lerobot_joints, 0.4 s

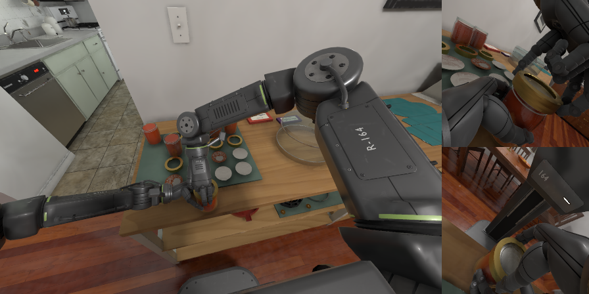R joints 112 12 -122 97 148 -77 -119, 367 -14 865, 0 0 -100, -100 3 0, 69, tips 11 -1 105, 20 81 107, 5 80 105, -9 36 47, -18 35 43. L joints 74 47 -113 111 13 20 125, 368 -11 809, -57 -77 -30, -81 59 0, 63, tips 12 -2 104, 17 -77 105, 3 -79 106, -10 -78 102, -23 -76 91. Torso joints 607. Base. Head -11 45. Camera 134 -14 1280, 69 -14 -71, -19 -98 0
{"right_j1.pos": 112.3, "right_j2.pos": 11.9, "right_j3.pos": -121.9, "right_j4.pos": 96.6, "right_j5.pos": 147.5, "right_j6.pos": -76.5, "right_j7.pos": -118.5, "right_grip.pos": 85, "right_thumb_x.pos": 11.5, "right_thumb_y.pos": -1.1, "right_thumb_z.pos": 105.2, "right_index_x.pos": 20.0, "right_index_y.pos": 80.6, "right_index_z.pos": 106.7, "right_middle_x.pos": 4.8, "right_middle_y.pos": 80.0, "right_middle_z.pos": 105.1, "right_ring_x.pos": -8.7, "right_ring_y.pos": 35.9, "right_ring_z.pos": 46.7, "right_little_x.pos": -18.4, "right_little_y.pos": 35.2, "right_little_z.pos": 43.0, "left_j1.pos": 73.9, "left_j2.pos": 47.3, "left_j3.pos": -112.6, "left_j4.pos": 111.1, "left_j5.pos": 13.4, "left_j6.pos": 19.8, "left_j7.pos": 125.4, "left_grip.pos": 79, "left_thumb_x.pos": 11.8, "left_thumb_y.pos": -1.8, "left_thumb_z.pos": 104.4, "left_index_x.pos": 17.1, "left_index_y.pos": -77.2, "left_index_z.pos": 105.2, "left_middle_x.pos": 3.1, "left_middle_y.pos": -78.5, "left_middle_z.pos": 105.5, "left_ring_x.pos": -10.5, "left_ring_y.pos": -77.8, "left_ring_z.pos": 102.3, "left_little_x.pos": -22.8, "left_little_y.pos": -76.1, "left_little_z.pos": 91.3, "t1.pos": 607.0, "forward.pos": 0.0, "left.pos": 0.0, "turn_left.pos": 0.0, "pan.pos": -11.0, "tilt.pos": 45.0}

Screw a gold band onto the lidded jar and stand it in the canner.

{"right_j1.pos": 111.2, "right_j2.pos": 30.7, "right_j3.pos": -119.9, "right_j4.pos": 113.8, "right_j5.pos": 137.5, "right_j6.pos": -45.1, "right_j7.pos": -68.1, "right_grip.pos": 67, "right_thumb_x.pos": 12.9, "right_thumb_y.pos": 32.1, "right_thumb_z.pos": 103.5, "right_index_x.pos": 18.6, "right_index_y.pos": 67.7, "right_index_z.pos": 108.3, "right_middle_x.pos": 5.0, "right_middle_y.pos": 59.7, "right_middle_z.pos": 102.3, "right_ring_x.pos": -8.9, "right_ring_y.pos": 35.2, "right_ring_z.pos": 47.1, "right_little_x.pos": -18.0, "right_little_y.pos": 35.2, "right_little_z.pos": 43.1, "left_j1.pos": 38.4, "left_j2.pos": 53.7, "left_j3.pos": -78.2, "left_j4.pos": 124.4, "left_j5.pos": 15.0, "left_j6.pos": -6.3, "left_j7.pos": 113.1, "left_grip.pos": 60, "left_thumb_x.pos": 13.0, "left_thumb_y.pos": -37.6, "left_thumb_z.pos": 98.8, "left_index_x.pos": 16.6, "left_index_y.pos": -59.7, "left_index_z.pos": 105.5, "left_middle_x.pos": 3.5, "left_middle_y.pos": -68.6, "left_middle_z.pos": 104.2, "left_ring_x.pos": -10.3, "left_ring_y.pos": -72.0, "left_ring_z.pos": 102.3, "left_little_x.pos": -22.7, "left_little_y.pos": -76.1, "left_little_z.pos": 91.4, "t1.pos": 607.7, "forward.pos": 0.0, "left.pos": 0.1, "turn_left.pos": 0.0, "pan.pos": -11.0, "tilt.pos": 44.9}
